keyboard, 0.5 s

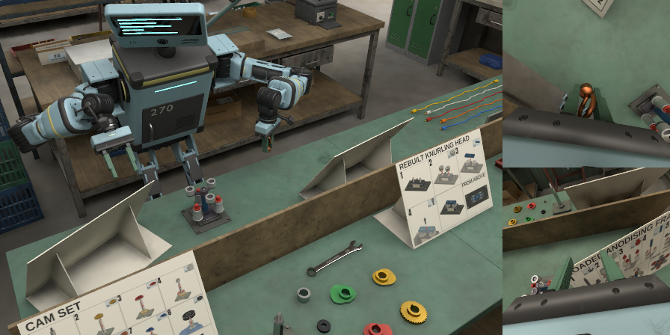R -365 795 1039, 39 70 -59, -84 0 -55, 50. L 64 966 1414, 0 100 1, -52 1 -86, 23. Base. Camera 1130, 0 60 80, 100 0 0

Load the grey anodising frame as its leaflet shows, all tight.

L> a85 r17 s78 q12 x23
